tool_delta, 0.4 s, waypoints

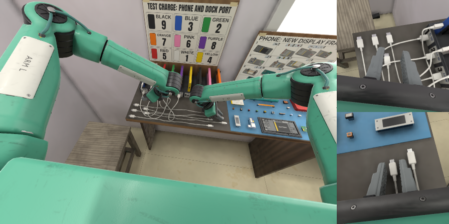R 284 610 416, 70 71 -11, -15 0 -99, 22. L -114 507 470, -61 71 35, 49 0 87, 28. Base. Camera 628, 0 81 59, 100 0 0

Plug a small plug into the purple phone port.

R498500502500499500478 B500500500
